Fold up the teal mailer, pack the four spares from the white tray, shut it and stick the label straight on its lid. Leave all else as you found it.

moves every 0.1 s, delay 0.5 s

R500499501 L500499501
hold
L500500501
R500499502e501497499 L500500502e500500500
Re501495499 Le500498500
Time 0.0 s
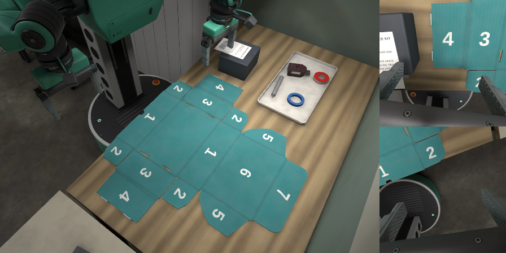C554 R430632364500600501429500430110e338594371 L523650432500600500429500429110e575606508

hold
Re500495499 Le500498500
Re500492499 Le500496500
Re500491499 Le500495500
Re500492499 Le500495500
Re500490499 L500500501e500495500
Re500489499 Le500494500
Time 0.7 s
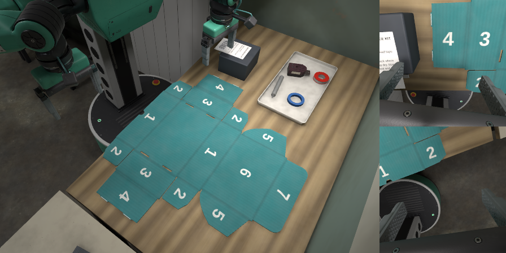C554 R430632364500600501429500430110e338593371 L523650432500600500429501429110e575605508

Re500488499 Le500493500
Re500487499 Le500493500
Re501486499 Le500493500
Re501486499 Le500493500
Re501486498 Le500492500
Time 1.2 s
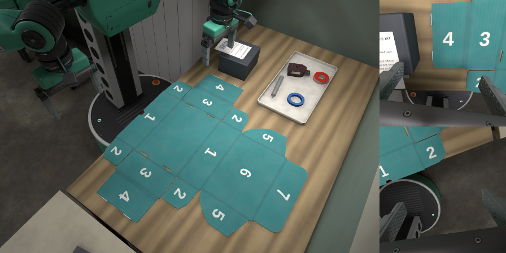C554 R430632364500600501429500430110e338589371 L523650432500600501429501429110e575602508

R501499501e501484498 Le500491500
Re501483498 Le500491500
Re501483498 Le500491500
Re502483498 Le499490500
Re502481498 Le499490499
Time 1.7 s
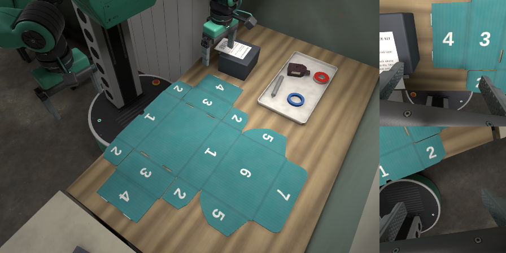C554 R430632364500600501429500430110e337582371 L523650432500600501429501429110e575598508

Re502480498 Le499491499
R500498502e503481498 Le499491499
Re503483498 L500499501e499491500
Re503483497 Le499492500
Re504481497 Le498491500
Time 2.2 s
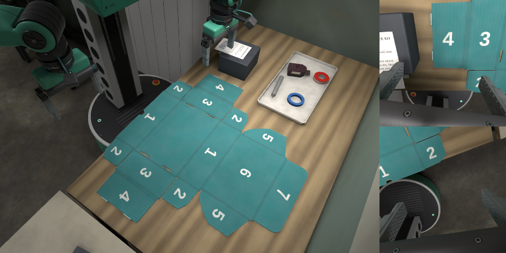C554 R430632364500600501429500430110e337574370 L523650432500600501429501429110e575592508

Re505479497 Le498489499
R501498501e505480497 Le498490499
Re505483497 Le498492500
Re505482496 L500499501e498492500
Re506479496 Le498490499
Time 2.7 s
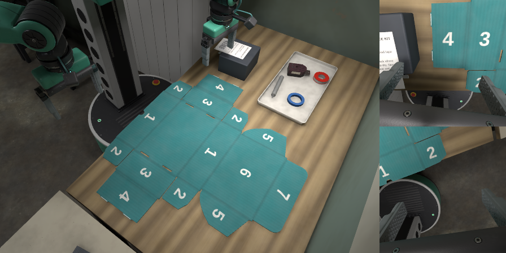C554 R430632364500600501429500430110e338564370 L523650432500600501429501430110e575587508

Re506481496 Le498491499
Re506483496 Le498492500
Re507482496 Le498491500
R500498502e507482496 Le498491499
Re507484496 L499499501e498493499
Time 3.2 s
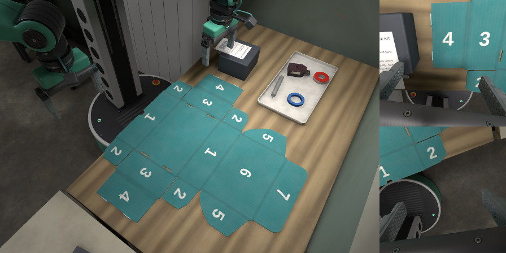C554 R430632364500600501429500430110e340555368 L523650432500600501429501430110e574582508

Re507485496 Le497493500
Re508483495 Le497491500
Re510480494 Le497489499
Re510482495 Le497490499
Re508486496 L500498501e498493500
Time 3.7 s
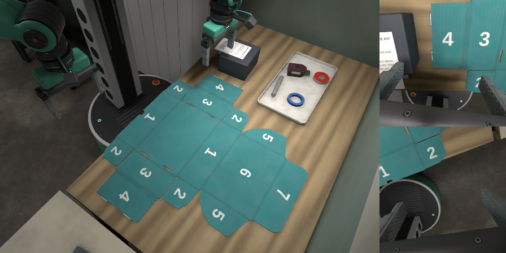C554 R430632364499600500429500430110e342545367 L523650432500600501429501430110e573577508

Re507489497 Le498495500
R500498501e506491497 Le498495500
Re505492497
R500498502e505493498 Le499496500
Re503495498
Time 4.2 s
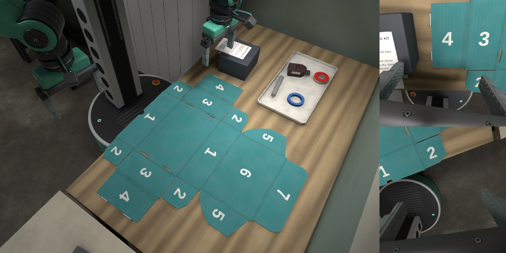C554 R430632364499600500429500430110e346536364 L523650432501600501429501430110e571572507

hold
Re503496498 Le500498500
hold
hold
hold
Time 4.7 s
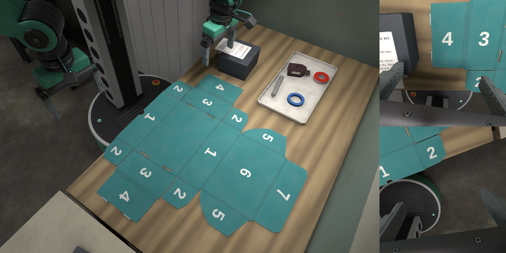C554 R430632364499600500429500430110e349532363 L523650432501600501429501430110e570569507

hold
B501497500
B503488499
B505475497
R498500498501500499500 L498499498500500500500 B508462495
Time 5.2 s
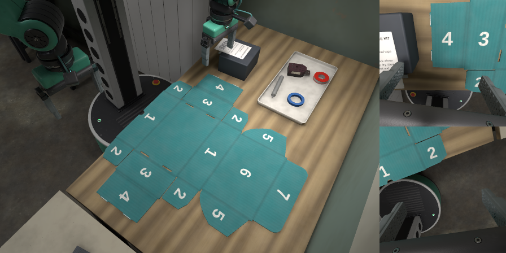C554 R430632364500600500429500430110e349530363 L523650432501600501429501430110e570568507

B510452494
B512444493
B512441493
B512442493
B511448493
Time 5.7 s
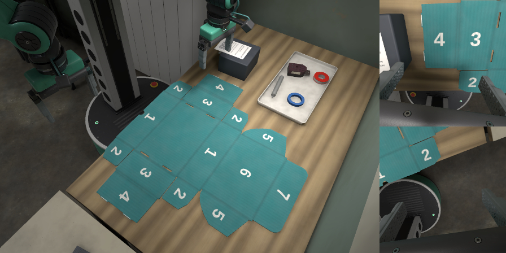C554 R426632359499600500428499430110e346530359 L519650426500600500429500430110e567568502

B509456494
B507467496
B504479498
hold
hold
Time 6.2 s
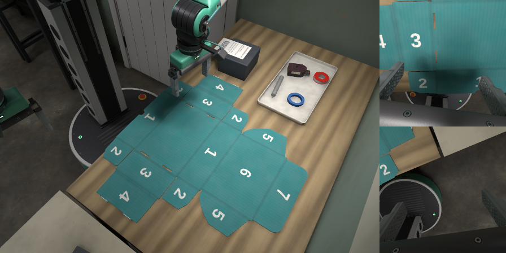C554 R406632334500600501427501432110e325531336 L501650399500600501427501432110e550568473

R501498503
hold
hold
hold
hold
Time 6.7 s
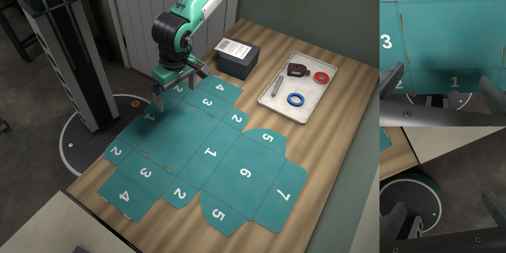C554 R395632322500600501426501433110e314530324 L491650385500600501426501433110e541568459

hold
L501499503
hold
L505500498500499500461
L520501489500496500500
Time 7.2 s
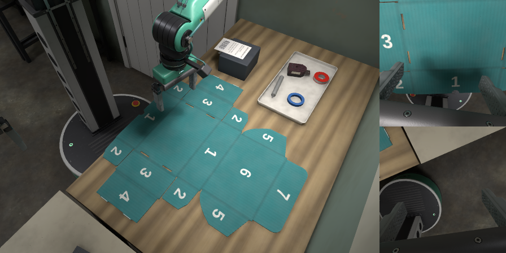C554 R395632322500600501426501433110e314531324 L491650385500600501426501433110e541568459

L535502483500494500460
L541502481500493500460
L542503480499493500460e499498496
L541505479499493500460e497499493
L537511482499493500478e495504492
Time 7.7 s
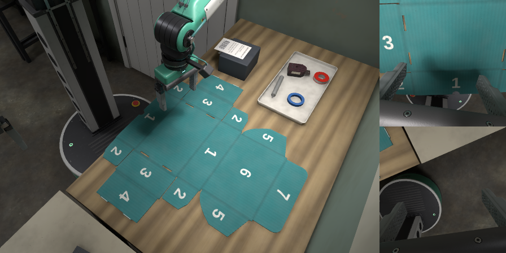C554 R395632322500600501426501433110e314531324 L493650384500600500427501432091e541568459

L526524488500493500500
L515530493500494500500
L506519498
L501505500
L500499501499500499500
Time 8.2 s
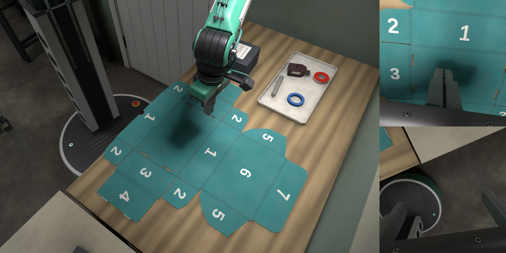C554 R395632322500600501426501433110e314530324 L515652373500600500437500423000e541568458

hold
hold
hold
hold
L500498502
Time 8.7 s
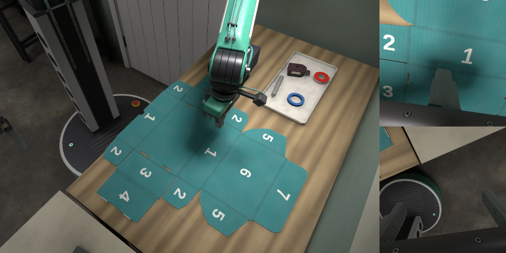C554 R395632322500600501426501433110e314530324 L521662370500600500442500419000e538573455

hold
hold
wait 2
R502499502501501499500
R507499504502503498500
R514499507504505496500
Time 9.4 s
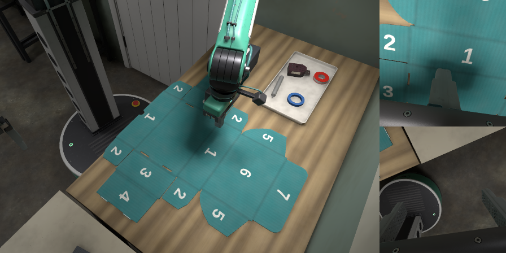C554 R395632322500600501426501433110e314530324 L521662370500600500442500419000e538573456

R521499510505508493500
R528499512508511491500
R535497514510514490500
R543495516513517488500
R550493516515520486500e520505491
R557489516517523485500e524506490
R563485515520526484500e525509490
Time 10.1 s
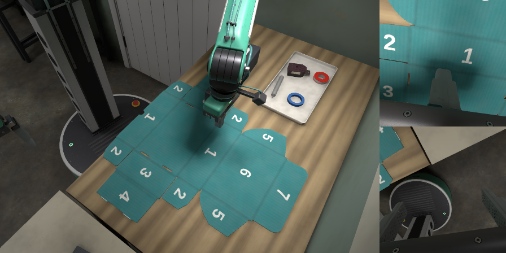C554 R401632324507600506421509439110e316531323 L521662370500600500442500419000e538573456

R568481514524530483500e527510490
R572477510527533483500
R575473504529535484500
R574472497532537484500
R573472489536541484500
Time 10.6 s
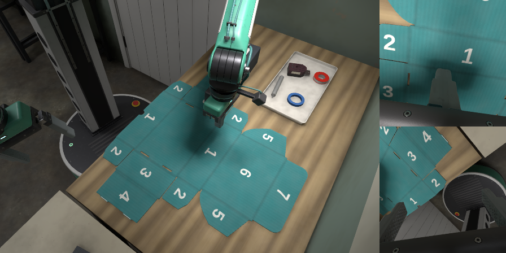C554 R426630332534591523412539475110e325533319 L521662370500600500442500419000e538573456

R568475480539543485500
R561481472542544486500e533535499
R551491466544546488500e532540502
R539503461546548489500e530540504
R527516459547549491500e531541507
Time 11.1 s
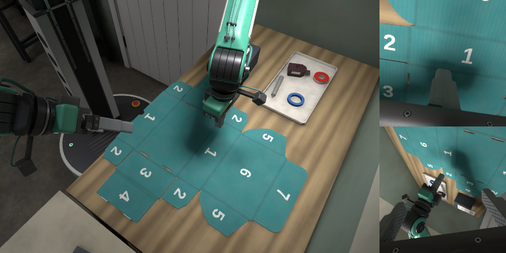C554 R465618335574561528435556552110e341541314 L521662370500600500442500419000e538573456

R516525458549550492500
R506532460550551492500
R498538467550552493500e531531512
R491544480550552494500e531527513
R484548494547551495500e529526514
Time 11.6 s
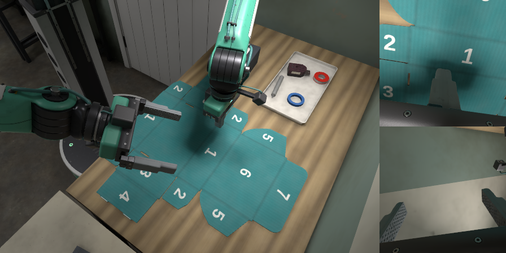C554 R494611321594533494505504600110e358558314 L521662370500600500442500419000e538573456

R480548504544551497500e526525515
R480539507540549497500e523519513
R482527505534545496500e519510509
R484518504528542496500e516505506
R486514506525540497500e515504506
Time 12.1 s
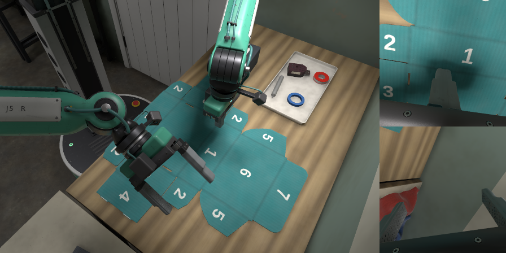C554 R499628301569551448569431523110e373575320 L521662370500600500442500419000e538573456

R488511509522537498500e514504506
R490508510520534499500e513503505
R492507512518530500500e512503505
R493505512516527501500e511503505
R494503513514523502500e511502504
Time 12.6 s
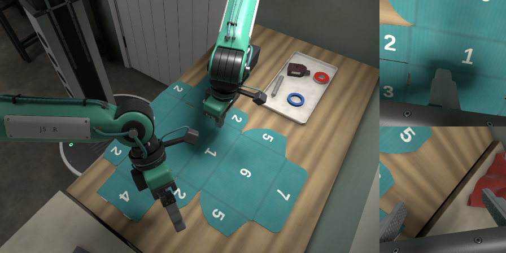C554 R488650303524588459526453416110e383584325 L521662370500600500442500419000e538573456

R495501512511519502500e510503504
R497500509509516502500e508502504
R497500508507512502500e508501503
R498499506505508501500e506500502
R499499504503505501500
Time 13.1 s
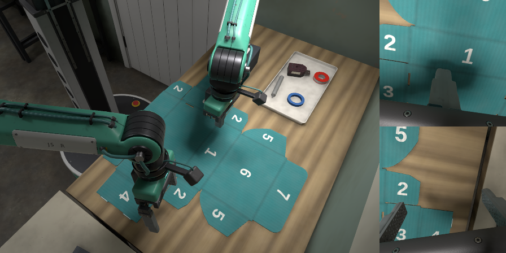C554 R484655309506599484468487406110e388585328 L521662370500600500442500419000e538573456

R499499502
L499499501
hold
hold
hold
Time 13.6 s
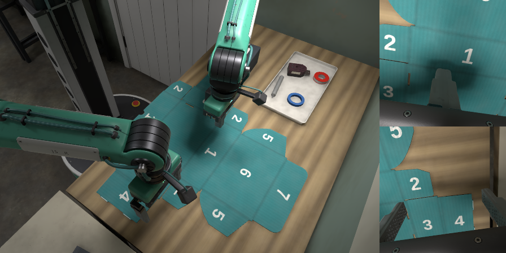C554 R482656313500600499443500418110e390586329 L521662370500600500442500419000e538573456

hold
R499498501
hold
R499498501
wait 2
R498516504499500500460 L501518504
R497534506499500500460 L503535506
R496543506500500500460 L502539506e489519496
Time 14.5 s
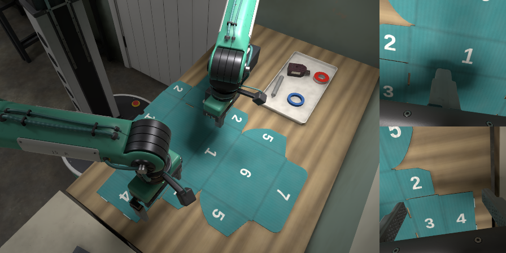C554 R482656314500600500442500419110e390586329 L521662370500600500442500419000e538573456

R497541504500500500460 L501530503e490514494
R498535504500500500460 L499523501
R499528502500500499460 L499517501
R499522501500500499475 L500508501
R499516500
R500508500
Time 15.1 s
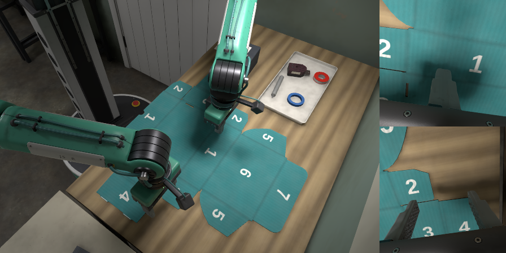C554 R481667315500600500442500419064e391591332 L522673372500600500442500419000e535579455

hold
hold
R503504504 L499505501
R506503507 L499506501
R510502511
